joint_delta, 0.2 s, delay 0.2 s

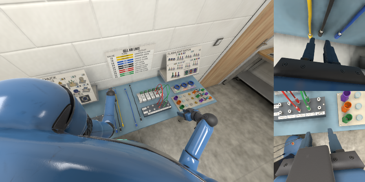R joints 13 -2 116 29 -94 -51, 492 -201 1034, 41 41 -82, 71 -71 0, 45. L joints 29 5 80 -12 -42 17, 535 504 903, 54 46 -71, -65 76 1, 26. Torso joints 818. Base. Head 22 55. Camera 96 26 1733, 53 22 -82, 37 -93 0

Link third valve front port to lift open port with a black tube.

L502517435490547513500 B500500500 E500500
